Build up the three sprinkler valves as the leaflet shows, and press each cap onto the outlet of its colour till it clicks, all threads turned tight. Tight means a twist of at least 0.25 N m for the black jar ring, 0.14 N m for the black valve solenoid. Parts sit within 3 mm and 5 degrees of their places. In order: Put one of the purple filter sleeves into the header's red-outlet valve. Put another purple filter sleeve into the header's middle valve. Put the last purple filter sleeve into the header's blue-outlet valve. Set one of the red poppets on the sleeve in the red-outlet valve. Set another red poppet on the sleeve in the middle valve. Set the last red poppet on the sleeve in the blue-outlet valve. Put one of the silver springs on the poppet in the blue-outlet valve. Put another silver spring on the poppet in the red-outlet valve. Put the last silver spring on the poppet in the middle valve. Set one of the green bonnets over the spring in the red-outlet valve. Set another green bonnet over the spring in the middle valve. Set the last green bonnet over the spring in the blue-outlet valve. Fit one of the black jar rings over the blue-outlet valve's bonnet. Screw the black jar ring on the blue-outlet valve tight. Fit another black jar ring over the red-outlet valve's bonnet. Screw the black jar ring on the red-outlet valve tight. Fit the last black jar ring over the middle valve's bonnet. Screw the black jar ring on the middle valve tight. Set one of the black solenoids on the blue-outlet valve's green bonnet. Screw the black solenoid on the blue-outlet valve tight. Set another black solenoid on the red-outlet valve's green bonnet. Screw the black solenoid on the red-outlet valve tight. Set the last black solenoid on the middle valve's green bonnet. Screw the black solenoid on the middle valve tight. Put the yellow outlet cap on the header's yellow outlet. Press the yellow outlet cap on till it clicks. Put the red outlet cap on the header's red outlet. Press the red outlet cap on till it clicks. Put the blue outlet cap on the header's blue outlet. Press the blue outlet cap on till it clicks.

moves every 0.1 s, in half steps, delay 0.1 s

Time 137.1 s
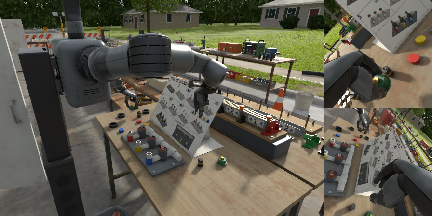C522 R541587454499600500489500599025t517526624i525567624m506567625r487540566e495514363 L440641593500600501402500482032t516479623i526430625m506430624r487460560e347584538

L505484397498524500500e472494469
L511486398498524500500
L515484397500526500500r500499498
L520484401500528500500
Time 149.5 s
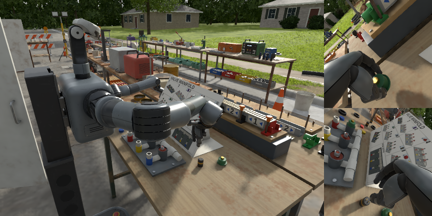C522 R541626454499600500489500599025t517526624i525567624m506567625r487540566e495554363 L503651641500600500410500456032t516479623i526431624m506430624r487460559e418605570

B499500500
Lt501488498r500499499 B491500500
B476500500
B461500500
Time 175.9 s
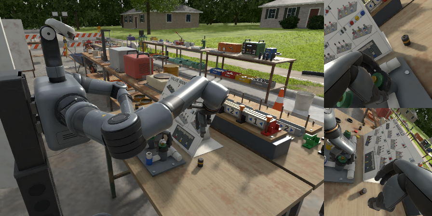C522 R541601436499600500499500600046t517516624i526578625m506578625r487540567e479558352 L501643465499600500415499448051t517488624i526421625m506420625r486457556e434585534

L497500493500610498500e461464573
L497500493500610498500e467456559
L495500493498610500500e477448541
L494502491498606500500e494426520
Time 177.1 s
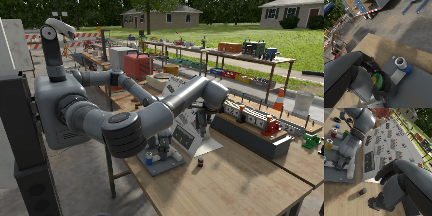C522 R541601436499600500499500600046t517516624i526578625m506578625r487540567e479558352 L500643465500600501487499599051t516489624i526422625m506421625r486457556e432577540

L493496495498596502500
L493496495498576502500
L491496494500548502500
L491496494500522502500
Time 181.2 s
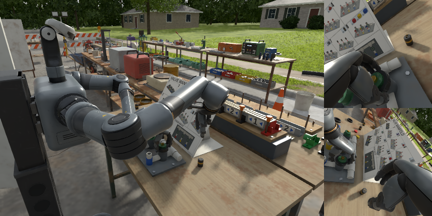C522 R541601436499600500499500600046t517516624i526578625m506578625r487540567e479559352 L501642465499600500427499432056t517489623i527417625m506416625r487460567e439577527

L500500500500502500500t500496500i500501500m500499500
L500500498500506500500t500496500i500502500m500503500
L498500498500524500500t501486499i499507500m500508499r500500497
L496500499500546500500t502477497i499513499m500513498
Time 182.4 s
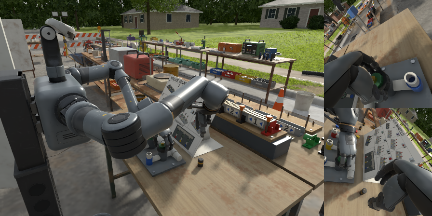C522 R541601436499600500499500600046t517516624i526578625m506578625r487540567e479558352 L500643465500600500426500567051t516485624i527419625m506417624r487459559e429557544

L500502502500548502500
L500502500500546500500r500499499e507514495
L500502500500550500500e499572516
Re500500500 L500502502500564500500e499614515
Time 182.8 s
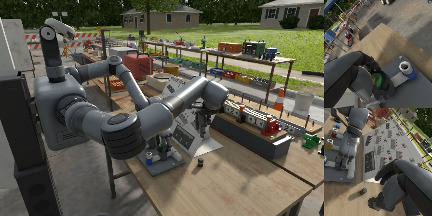C522 R541601436499600500499500600046t517516624i526578625m506578625r487540567e479558352 L500643466500600501455499589051t516486624i527420625m506418624r487458557e430558543

L502502502500576500500e505616493
L502502502500586500500
L502502502500598502500
L502502502498596502500
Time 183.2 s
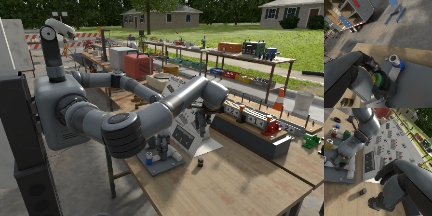C522 R541601436499600500499500600046t517516624i526578625m506578625r487540567e479558352 L500643466500600501518499598051t517486624i527420625m506418624r486458557e435577535

L502502500498578502500
L500502500500552500500e526498442
L500502498500524500500
hold
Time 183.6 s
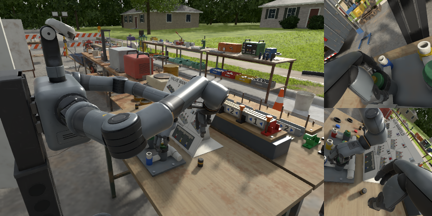C522 R541601436499600500499500600046t517516624i526578625m506578625r487540567e479558352 L500643466500600500555500583051t518486624i527420625m506418624r486458557e440578524

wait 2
Lt500485498i500507499m500507499
Lt500499500i500501500m500501500
L500502498500498502500t500501500i500499500m500499500
Lt500501500i500498500m500498500
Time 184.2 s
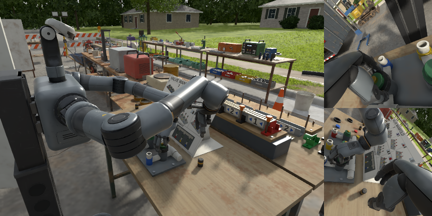C522 R541601436499600500499500600046t517516624i526578625m506578625r487540567e479558352 L500643466500600500556500583054t518489624i527419625m506418625r487458557e441578523

Lt500501500i500497500m500497500
L500500502502496500500t500501500i500497500m500497500
L498500500502480500500t499507500i501493500m500493500r500501503
L496500501500460500500t499508500m500495500r500502506
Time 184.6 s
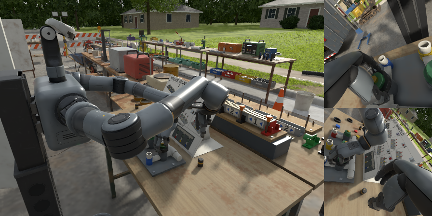C522 R541601435499600500499500600046t517516624i526578625m506578625r487540567e479558352 L501643466500600501550500587061t518492624i527415625m506414625r487458557e440578525

L496500503500434500500t499505500r500502507
L498498502500414500500r500501506e458480581
L498498498500408500500t500499500r500500504
L497498496502408498500e468438555
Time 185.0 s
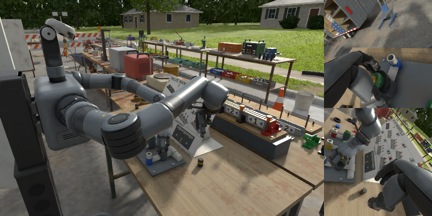C522 R541601436499600500499500600046t517516624i526578625m506578625r487540567e479559352 L500643466499600501493499600069t517497624i527411625m506411625r487460565e432574540

Re500498500 L497500494500424498500e484412525
L497500496498444498500r500500501e498400498
L502500500500452500500
L502500500500454500500
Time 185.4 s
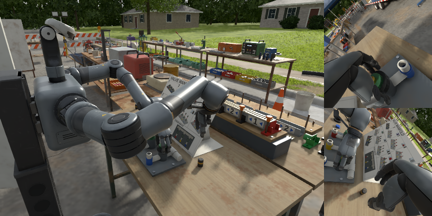C522 R541601436499600500499500600046t517516624i526578625m506578625r487540567e479558352 L500643466500600501447499585069t517496624i527411625m506411625r487460567e431555542

L498500498500452500500
L498498498500450500500
L500498500498446498500
L502498500498442498500
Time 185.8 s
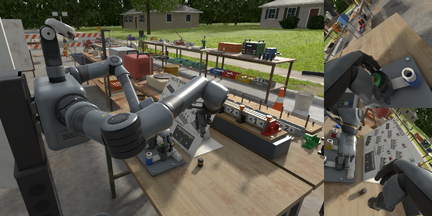C522 R541601436499600500499500600046t517516624i526578625m506578625r487540567e479558352 L499643465499600501420499559069t517496624i527411625m506411625r487460567e429558544

L504498497500426498500
L504498497500410498500e517546482
L504498497500404498500
L504500497500404500500
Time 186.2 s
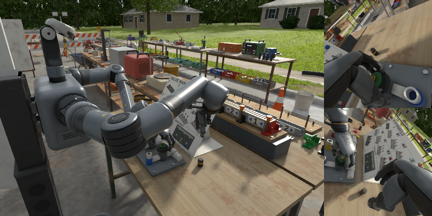C522 R541601436499600500499500600046t517516624i526578625m506578625r487540567e479558352 L500643465500600500400500500069t517496624i527411625m506411625r487460567e432568541

L502500498500404502500e539530436
L502500498502408500500
L502500498502426500500e529518439
L500502498502448502500
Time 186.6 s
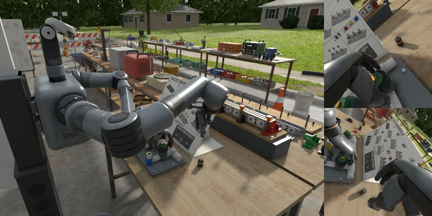C522 R541601436499600500499500600046t517516624i526578625m506578625r487540567e479558352 L501643464500600499421500438069t517496624i527411625m506411625r487460567e439574528

L500500500500474502500
hold
hold
hold
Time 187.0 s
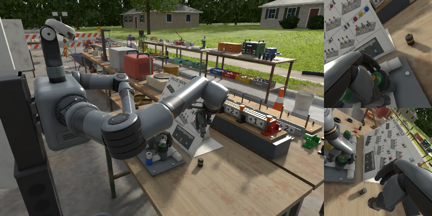C522 R541601436499600500499500600046t517516624i526578625m506578625r487540567e479558352 L501643464499600499429499430069t517496624i527411625m506411625r487460567e440575525

Le498508500
Le492540502
L500498500e484572501
Le479586496
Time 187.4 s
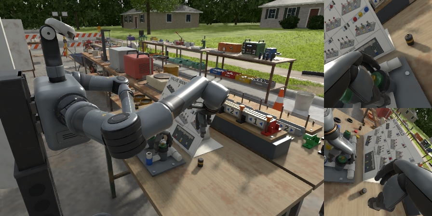C522 R541601435499600500499500600046t517516624i526578625m506578625r487540567e479558352 L501642464499600500429499430069t517496624i527411625m506411625r487460567e438584526

L500500502e475586488
Le472582483
Le471576477
L500500502e470572469
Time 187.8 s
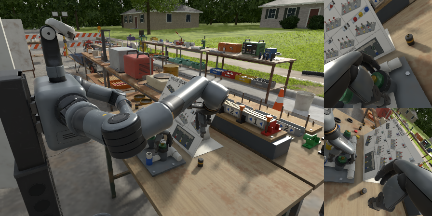C522 R541601436499600500499500600046t517516624i526578625m506578625r487540567e479558352 L501642464499600499429499430069t517496624i527411625m506411625r487460567e434598524

Le469568465
Le468562459
L498502500e475546466
Le488522482
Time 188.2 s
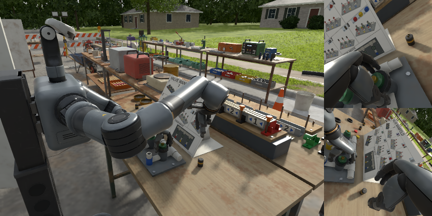C522 R541601436499600500499500600046t517516624i526578625m506578625r487540567e479558352 L501642464499600500428499430069t517496624i527411625m506411625r487460567e426615514

hold
hold
L500500500500498500500i500501500m500501500
Lt500496500i500505500m500505500
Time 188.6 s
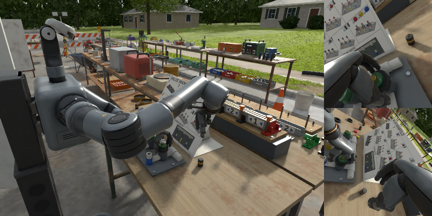C522 R541601436499600500499500600046t517516624i526578625m506578625r487540567e479558352 L501643464499600500429499430069t517496624i527411625m506411625r487460567e425615514

hold
L500500500t500496500i500505500m500505500
Lt500496500i500505500m500505500
Lt500496500i500505500m500505500
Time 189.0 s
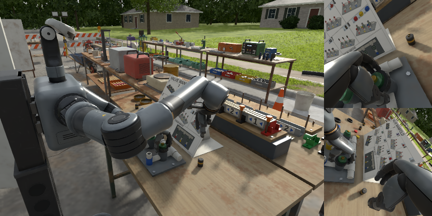C522 R541601436499600500499500600046t517516624i526578625m506578625r487540567e479558352 L501643464499600500429499429059t517492624i527417625m506416625r487460567e425615514

L500500500500502500500t500496500i500501500m500500499
L498500498500506500500t500496500i500499500m500499500
L498498498500524498500t499500500i500501500m500501500
L498500500500546498500t500491499i500506499m500506499r500500499
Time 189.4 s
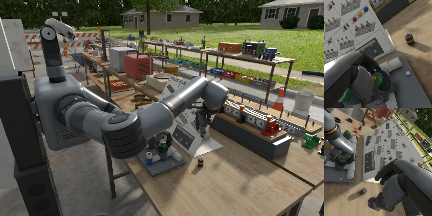C522 R541601436499600500499500600046t517516624i526578625m506578625r487540567e479558352 L501643464499600500423499436055t517488624i527417625m506416625r487460567e425615516

L496500503500574500500t501482497i499511499m500512498r500500497
L496500503500598500500t501474495i499514498m500514497e473478591
L496500503500608500500r500500497
L496500503500610500500t501474495i499515498m500515497r500500497
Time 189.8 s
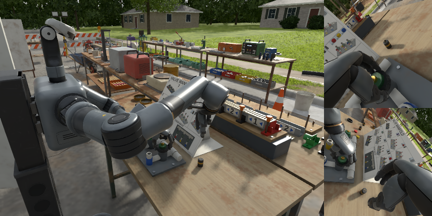C522 R541601436499600500499500600046t517516624i526578625m506578625r487540567e479558352 L500643464499600501400499498051t517486623i527419624m506418624r487460564e419611533

L497500505500610500500r500500497
L497500505498608500500r500500497
L499500504498604500500r500500497
L499500506500600502500
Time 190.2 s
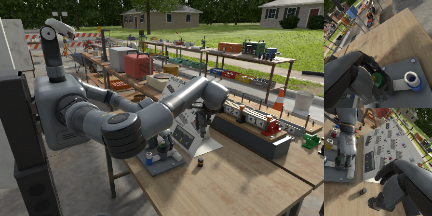C522 R541601436499600500499500600046t517516624i526578625m506578625r487540567e479558352 L500643465500600501430499572051t517486623i527420624m506418624r487460560e419601544

L501500506500600502500r500499497
L503500506498602502500
L503500506498606502500
L503500504500608500500r500499499
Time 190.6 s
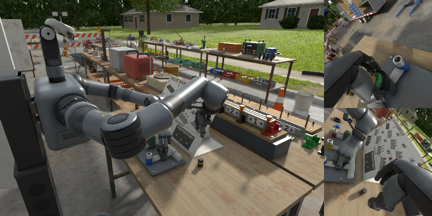C522 R541601436499600500499500600046t517516624i526578625m506578625r487540567e479558352 L500643466500600501501499600051t517486623i527420624m506418624r487459557e429593537

L504500501500592500500
L504500501500570502500
L502498502500542502500
L502500500500516502500
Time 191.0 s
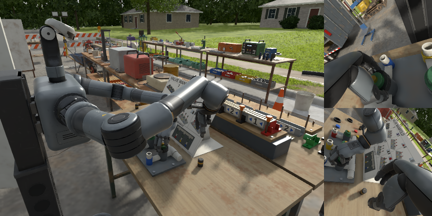C522 R541601436499600500499500600046t517516624i526578625m506578625r487540567e479558352 L500643466500600500552500586051t517486624i527420624m506418624r487458557e438588523

hold
L502498500500500500500
Lt501477496i499513499m500513498r500499500
L502500500t500489499i500506500m500506499
Lt500501500i500500499m500500499r500501500
